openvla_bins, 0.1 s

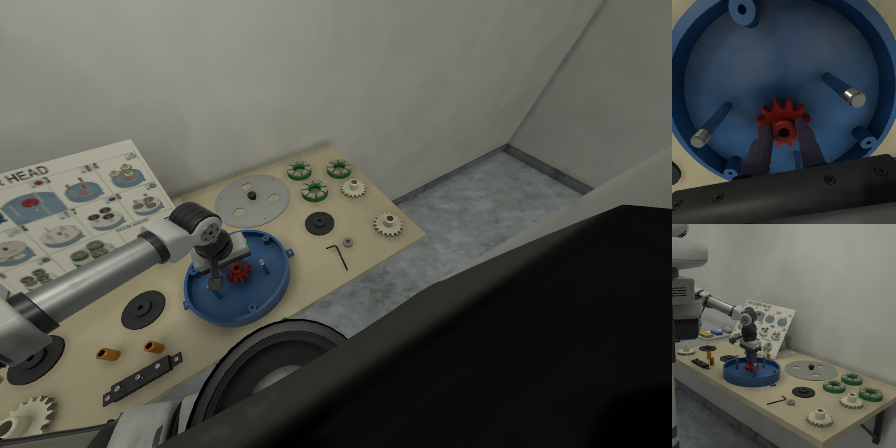R -266 117 595, -6 52 85, -88 38 -29, 29. Base. Camera 603, 0 -61 -79

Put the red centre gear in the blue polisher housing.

127 130 130 128 128 128 0 128 128 128
